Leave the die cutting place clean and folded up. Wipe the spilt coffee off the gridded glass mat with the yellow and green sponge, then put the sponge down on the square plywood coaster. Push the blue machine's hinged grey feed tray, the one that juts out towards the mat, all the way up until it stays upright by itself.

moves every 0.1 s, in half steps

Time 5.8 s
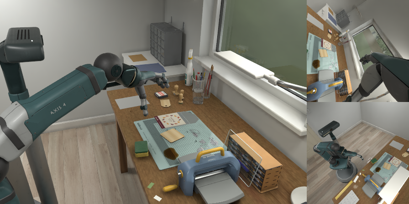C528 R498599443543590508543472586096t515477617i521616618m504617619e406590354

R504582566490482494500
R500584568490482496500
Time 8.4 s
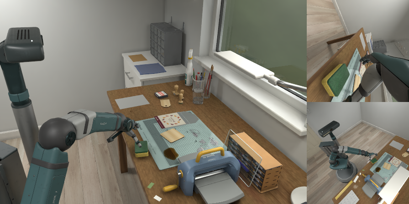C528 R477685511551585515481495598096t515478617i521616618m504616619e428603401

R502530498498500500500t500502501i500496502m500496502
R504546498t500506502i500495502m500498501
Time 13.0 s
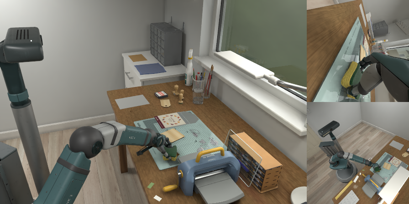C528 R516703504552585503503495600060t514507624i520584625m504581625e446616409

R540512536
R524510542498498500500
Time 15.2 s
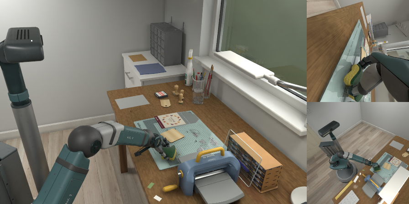C528 R512703503553585504501494600060t514508624i521584626m504582625e444615408

R534506494
R540508518
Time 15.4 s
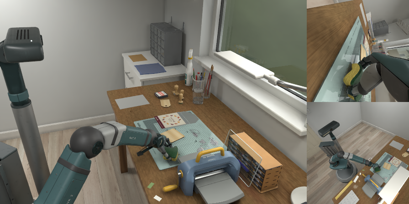C528 R516703503552585503503495600060t515508624i521584626m504582625e446616409

R538506538
R522506546
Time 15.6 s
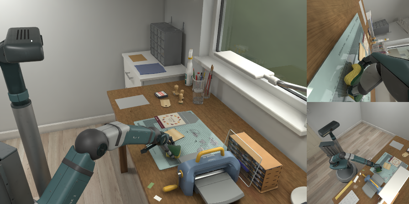C528 R519704508552585502503496600059t515508624i521582626m504581625e448620411

R504504542500498500500
R496502528
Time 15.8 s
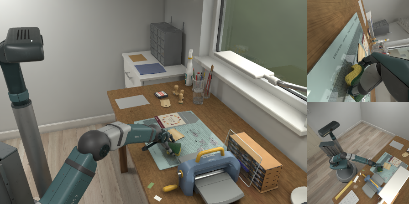C528 R519704512552585503502495600058t514508624i521582626m504581625e449623414

R496504512500498500500
hold
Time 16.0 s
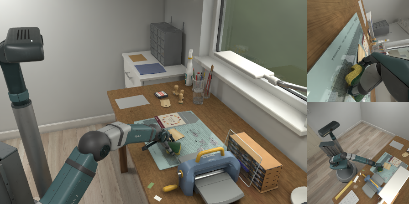C528 R519704513552585503502495600058t514508624i521582626m504581625e449624415

hold
R500480508
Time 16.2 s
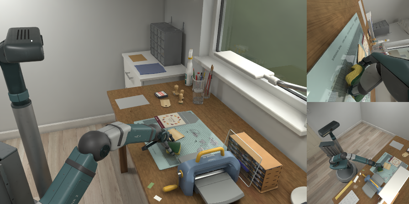C528 R519704513552585503502495600058t514508624i521582626m504581625e449624415

R500460518502498498500
R498454546506496496500
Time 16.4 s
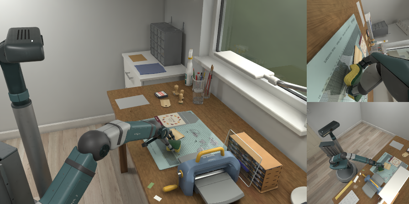C528 R519698516553585505501494600059t515508624i521583626m504581625e449624415

R498462574508494494500
R501480592508492494500
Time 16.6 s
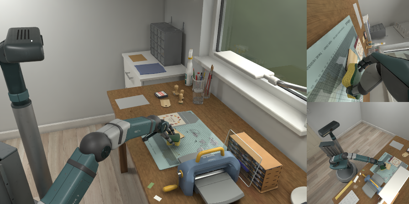C528 R520695525554584508498491600059t514508624i521584626m504580625e449628418

R501496596508492494500
R501514584508494496500
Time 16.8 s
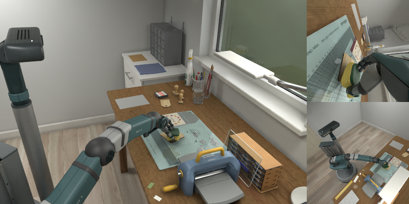C528 R520695535555582512495489599058t514508624i521584626m504579625e450637424

R498530566506496498500
R498536542
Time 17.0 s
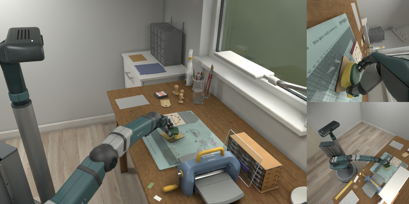C528 R520699541556582514494488599058t514508624i521584626m504579625e451649428

R500532522502498498500
R500522510
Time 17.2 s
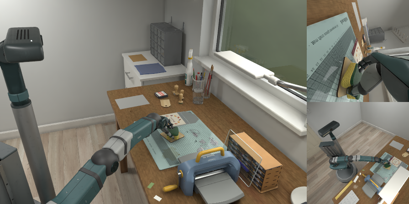C528 R520701543556582515493487599059t514507624i521584626m504579625e452655430

R500516504
hold
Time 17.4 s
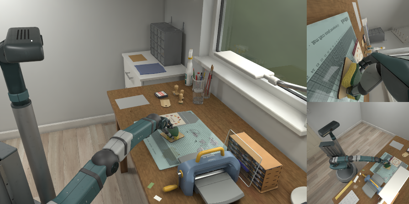C528 R520701544556581515493487599059t514507624i521584626m504579625e452656430

hold
R502488494
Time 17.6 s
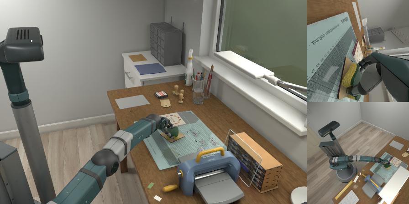C528 R520701544556581515493487599059t514507624i521584626m504579625e452656430

R502466484
R506454460500504500500
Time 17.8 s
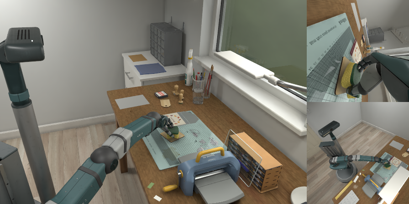C528 R520697541556581514493487599059t514508624i521584626m504579625e452652429

R508452436500506500500
R507468418498508502500
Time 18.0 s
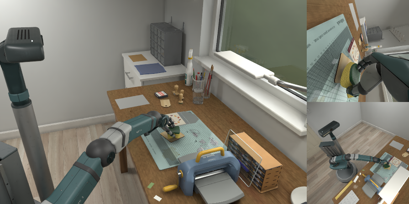C528 R521692533557581513496487599058t514508624i521584626m504579625e451639425

R507490410498508502500
R511504406498508502500
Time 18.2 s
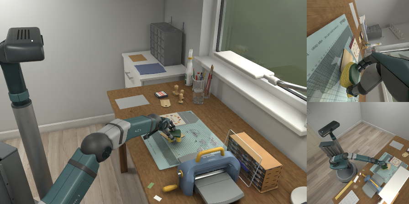C528 R522692524557582511499487599058t514509624i521584626m504579625e449629419

R511510410498508502500
R510528426496506502500
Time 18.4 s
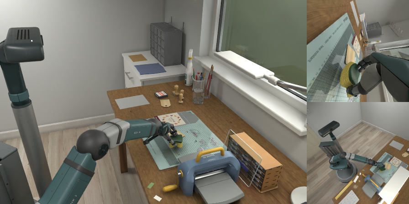C528 R522694514557582509502487599057t514509625i521584626m504579625e448622413

R508544446498506500500
R506550466
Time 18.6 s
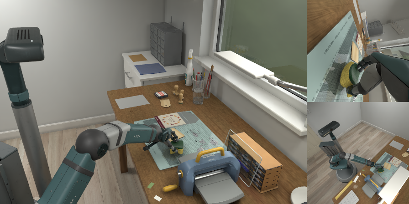C528 R523699509557582508504488599058t514509625i521584626m504579625e448620411

R504544482498502500500
R506530508
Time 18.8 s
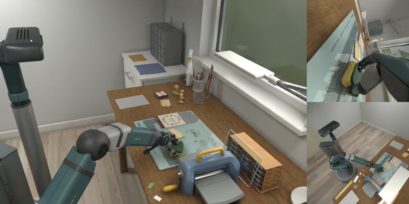C528 R523702509557582508504487599059t514509624i520586625m504579625e449620411

R512520526
R516514510
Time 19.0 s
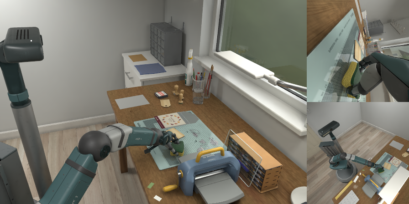C528 R524703511557582508504487599058t514508624i520585625m504578624e450623413

R516512484
R500510478
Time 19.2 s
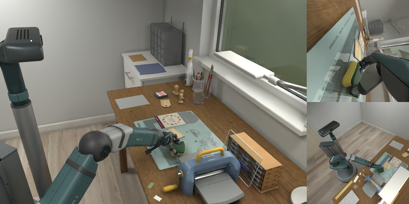C528 R525702509557582508504488599059t514508624i521586625m504579625e450623413

R486510488498500502500
R496510512
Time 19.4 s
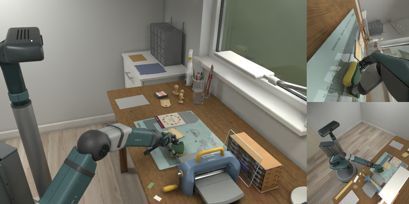C528 R523702509557582508504487599059t514509624i520587625m504579625e450621412

R512510532
R514510528
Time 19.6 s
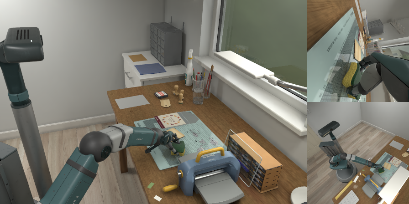C528 R525703512556582508504487599058t514508624i521585626m504578624e450624414

hold
R502508502498500500500
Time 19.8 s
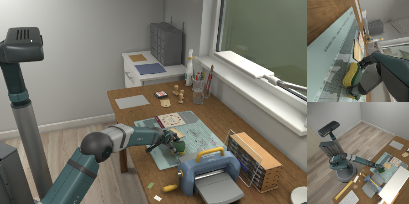C528 R525703513557582508504487599058t514508624i521585626m504578624e451625414

hold
R500504502
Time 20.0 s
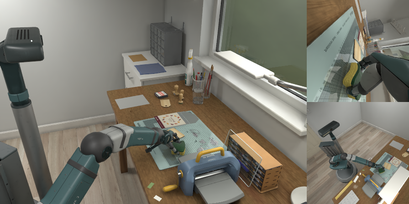C528 R525703513557582508504487599058t514508624i521585626m504578624e451625414

R500484506498498500500
R498464516
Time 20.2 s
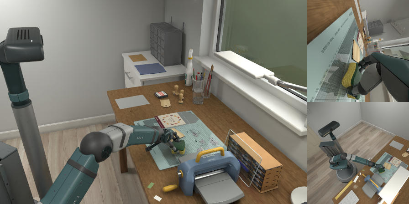C528 R525700514557582508503488599058t514508624i521585626m504579625e451625414

R492456544500496500500
R486456574502492498500
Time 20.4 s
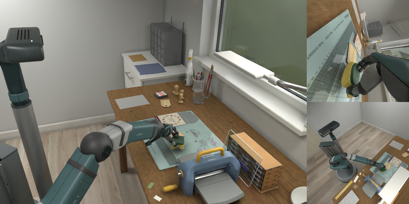C528 R524695520556582510501488599058t514508624i521584626m504579625e450626415

R483474594502490498500
R481494598500490500500
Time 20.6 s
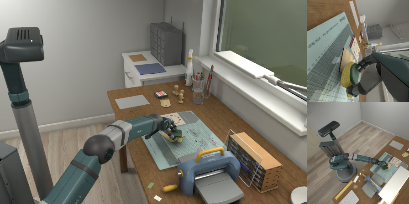C528 R523693530556582512497487599058t514508624i521584626m504579625e451632420

R483516586500492500500
R484532566502494500500
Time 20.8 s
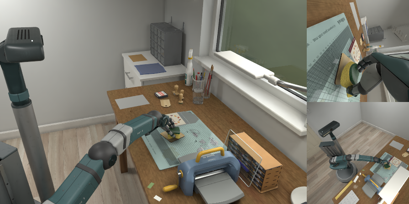C528 R521696539556582513495488599057t514509624i521584626m504579625e451644426

R488534542
R494532522502498498500
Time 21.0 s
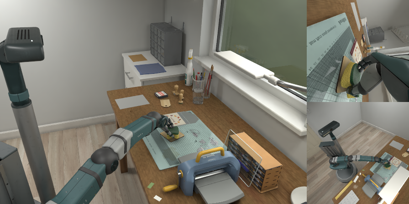C528 R520699543556582514494487599058t514508624i521584626m504579625e452653430

R498522510
hold
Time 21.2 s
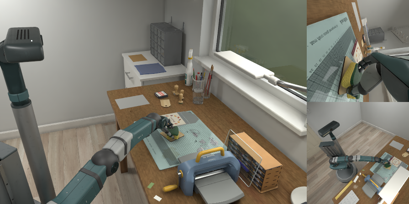C528 R520700544556582515493487599058t514508624i520584626m504579625e452656430

hold
hold
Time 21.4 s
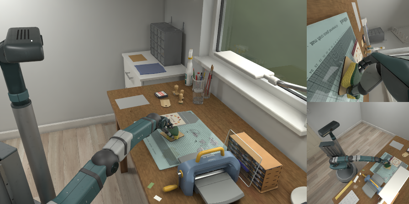C528 R520701544556581515493487599058t514508624i521584626m504579625e452656430

R500500500
hold
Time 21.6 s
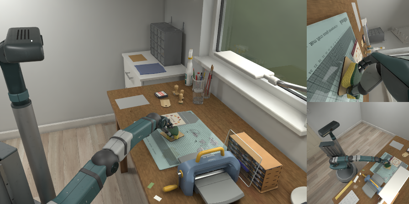C528 R520700544556581515493487599058t514508624i521584626m504579625e452656430

hold
hold
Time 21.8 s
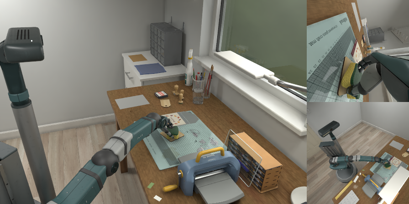C528 R520700544556582515493487599058t514508624i521584626m504579625e452656431

R502504498500500500500
Rt501500500i501501500m500507501
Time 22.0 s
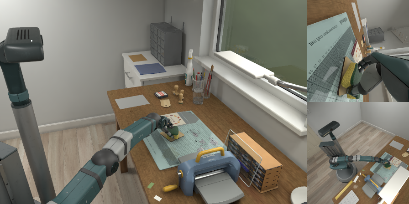C528 R520700544556581515493486599059t514508624i521584626m504579625e452656430

Rt501485498i501517498m500522499
Rt501474495i500528494m500529497
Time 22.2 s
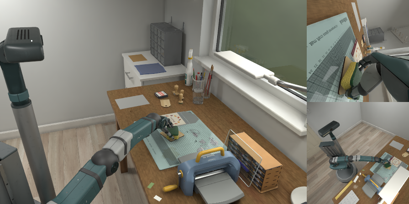C528 R520700544556581515493486599080t514498624i521597625m504591625e452655430

R500502500t502478494i500525492m500531494
Rt501483494i500516494m500525493
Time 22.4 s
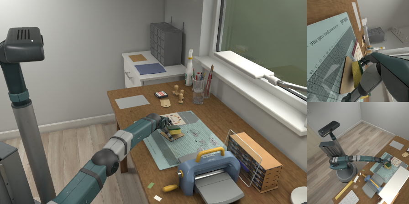C528 R520701544556582515493487599096t515483620i521613619m504612621e452656430

Rt500493497i500506498m500513496
Ri500501500m500502499
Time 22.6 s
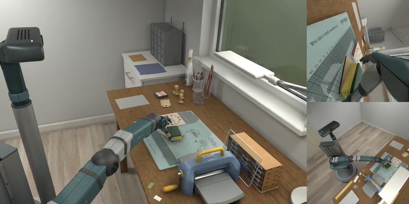C528 R520701544556582515493487599096t515478618i521617618m504620618e452656430

Rm500497501
Ri500499500
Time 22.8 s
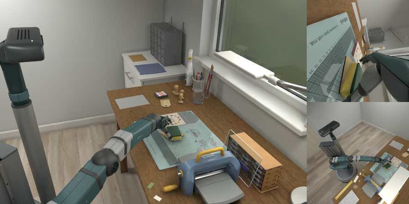C528 R520701544556582515493487599096t515478618i521616618m504617619e452656430

hold
Rm500499500
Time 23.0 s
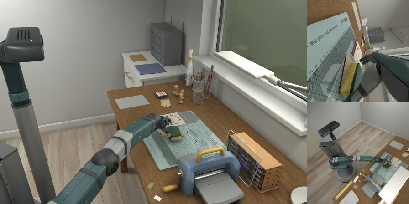C528 R520701544556582515493487599096t515478618i521616618m504617619e452656430

hold
hold
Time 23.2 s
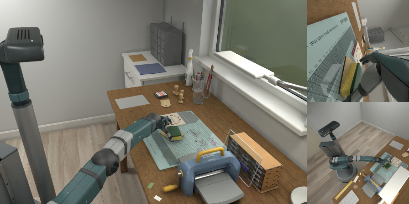C528 R520701544556582515493487599096t515478618i521616618m504616619e452656430

R500486498
R500466494500500498500t500503501i500497502m500497502
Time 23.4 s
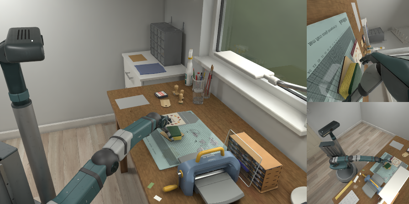C528 R520699544556581515493487599096t515478618i521616618m504616619e452655430

R500446476498496492500t500511506i500488507m500488506
R500436456492490484500
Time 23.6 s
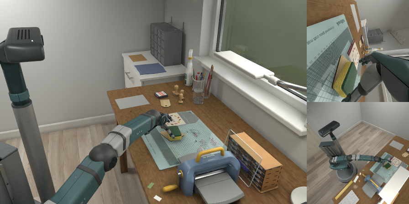C528 R520692540559579515490488599096t515484621i521610622m504609623e451648428

R502440430484482474500t500509504i500486504m500489503
R505460410476476464500t500512502i500487502m500490501
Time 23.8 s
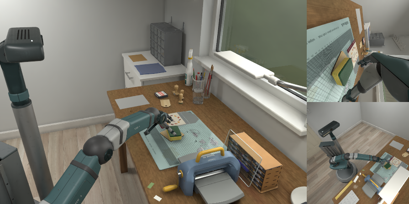C528 R520686532567573515482497598096t515489623i521600626m504603625e449635423

R507474400474474462500i500487500m500487500
R505484398474476464500i500489500m500487501
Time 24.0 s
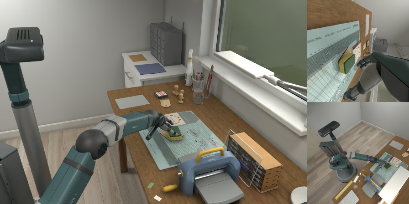C528 R521683521576564515473509596081t515497624i521592625m504594625e447624416

R503492398474478468500t500508500i500489500m500488500
R503498398476480470500t500512500i500495500m500495500
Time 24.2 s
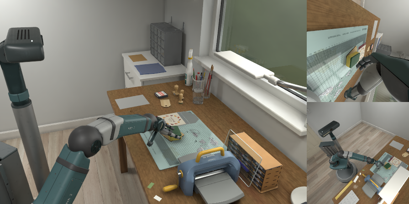C528 R521682510582556516467522592070t515501624i521585626m504587625e444615409

R501504400478482472500t500512500i500496500m500495500
R501508400478484474500t500503500i500498500m500498500
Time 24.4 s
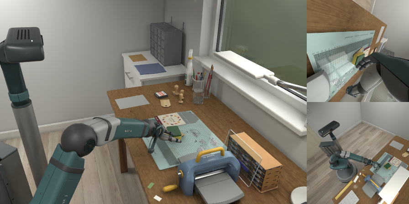C528 R521682500586548518464533587061t515509624i521584625m504585625e442609403

R501510404480486476500t501512500i500489499m500492499
R501512410482488478500t500504500i500498500m500499500
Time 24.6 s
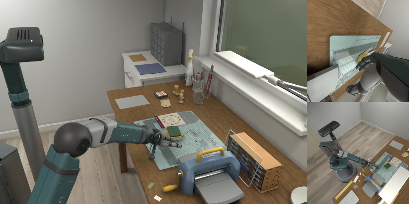C528 R521683490589541519463542583052t515513625i521578625m504582625e440605397

R500510428486492484500t501517498i500491499m500494499
R502508450490494490500t500497500i500505500m500501500
